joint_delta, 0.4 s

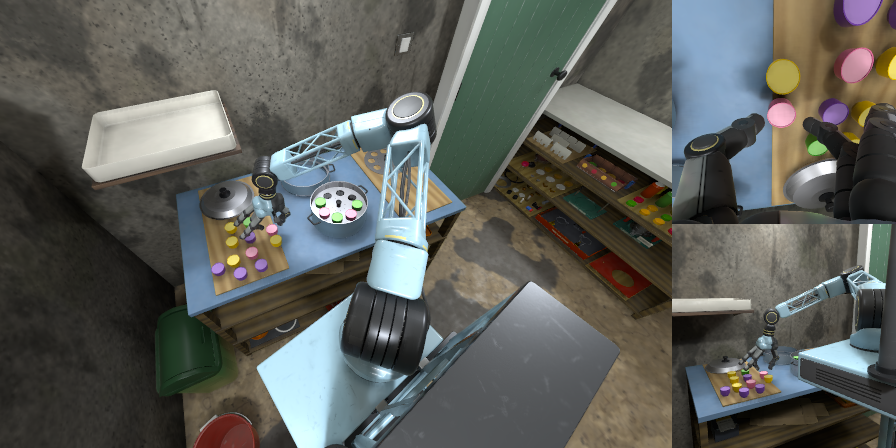R joints 55 74 70 115 -85 57 -21, 671 -25 80, 10 11 -99, 23 96 13, 52, tips 0 -39 176, 30 116 165, 0 37 178, -30 124 157. Torso joints 553. Camera -1 158 926, 48 -37 -80, -61 -79 0

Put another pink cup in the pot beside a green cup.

R491515480494478488507498t500502500i500509492m500498500r500500500 T498
